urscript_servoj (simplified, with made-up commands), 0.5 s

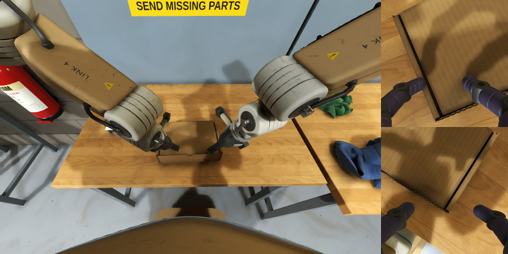R joints 118 10 -120 128 -54 -11 -101, 347 -106 129, 29 14 -95, 54 -84 4, 71, tips 0 -44 146, 0 43 147. L joints 114 -3 -126 120 -57 -19 -82, 370 96 91, 41 -3 -91, -32 -94 -11, 44, tips 0 29 146, 0 -31 146. Torso joints 499. Base. Head 0 53. Camera 95 -1 560, 61 0 -80, 0 -100 0
right: servoj([2.0681, 0.1820, -2.0975, 2.2265, -0.9355, -0.2006, -1.7670])
right: rq_move(111)
right: set_thumb([0.000, -0.044, 0.146])
right: set_index([0.000, 0.043, 0.147])
left: servoj([1.9935, -0.0578, -2.1991, 2.1029, -0.9927, -0.3372, -1.4237])
left: rq_move(167)
left: set_thumb([0.000, 0.029, 0.146])
left: set_index([0.000, -0.031, 0.146])
set_torso([0.499])
set_base([0.000, 0.000, 0.0000])
set_head([0.0010, 0.9182])

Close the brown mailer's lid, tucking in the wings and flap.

right: servoj([2.0476, 0.2372, -2.0805, 2.1864, -0.9216, -0.1563, -1.6435])
right: rq_move(158)
right: set_thumb([0.000, -0.032, 0.146])
right: set_index([0.000, 0.031, 0.147])
left: servoj([2.0381, -0.0149, -2.1806, 2.1585, -1.0231, -0.3407, -1.3092])
left: rq_move(183)
left: set_thumb([0.000, 0.025, 0.146])
left: set_index([0.000, -0.027, 0.147])
set_base([0.000, 0.000, 0.0001])
